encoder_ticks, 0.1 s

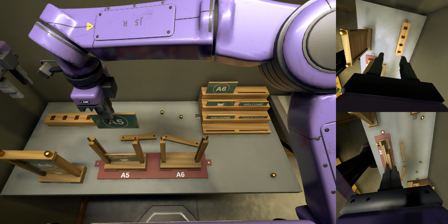R joints 131 -10 75 78 105 98 -40, 373 155 303, 1 -1 -100, 100 -1 1, 5. L joints 136 73 59 96 -31 -128 -24, 471 429 301, 0 0 -100, 100 0 0, 46. Torso joints 730. Head -1 54. Camera 123 0 656, 58 -1 -81, -2 -100 0
3539,1933,2906,2933,3238,3158,1588,5,3592,2881,2724,3139,1697,593,1778,46,730,2037,2668

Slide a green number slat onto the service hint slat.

3535,1908,2920,2932,3240,3143,1623,0,3592,2880,2724,3139,1697,593,1778,46,730,2037,2668
